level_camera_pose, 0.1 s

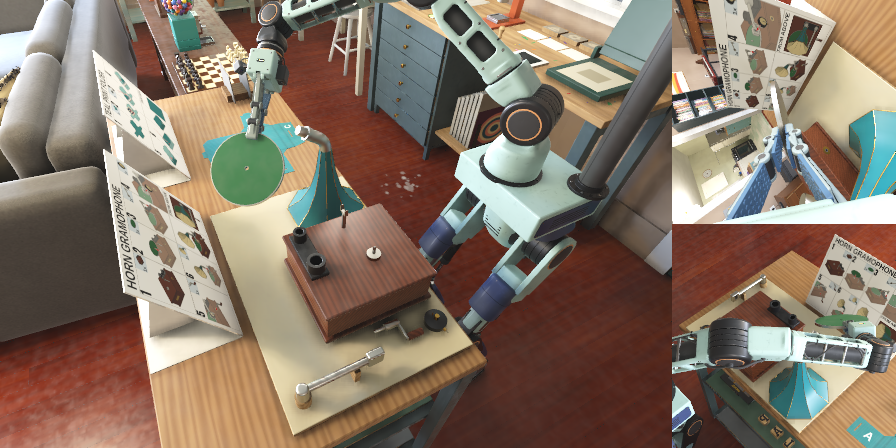R -183 520 796, -16 59 -79, 13 80 58, 8. Base. Camera 794, 1 72 69, 100 -1 0
R454630449484559421513580558008 B500500500

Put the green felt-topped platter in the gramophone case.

R464621444487551415511586550000
